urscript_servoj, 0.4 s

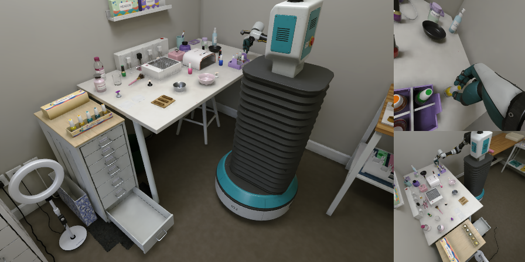R joints 4 46 100 16 -71 51, 463 -520 813, 4 -3 -100, 76 -64 5, 13, tips 15 30 125, 24 58 125, 6 56 126, -10 40 66, -22 39 60. Torso joints 299. Base. Camera -351 1149 1456, 48 -62 -62, -79 -61 1
servoj([0.0729, 0.7990, 1.7492, 0.2783, -1.2320, 0.8852])
rq_move(222)
set_thumb([0.015, 0.030, 0.125])
set_index([0.024, 0.058, 0.125])
set_middle([0.006, 0.056, 0.126])
set_ring([-0.010, 0.040, 0.066])
set_little([-0.022, 0.039, 0.060])
set_torso([0.299])
set_base([0.000, 0.000, 0.0000])

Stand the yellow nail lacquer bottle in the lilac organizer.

servoj([0.0724, 0.8460, 1.7903, 0.3175, -1.2683, 0.9075])
rq_move(255)
set_thumb([0.016, 0.044, 0.121])
set_index([0.023, 0.050, 0.123])
set_middle([0.006, 0.053, 0.123])
set_ring([-0.010, 0.040, 0.063])
set_little([-0.021, 0.039, 0.057])
set_base([0.000, 0.000, -0.0006])
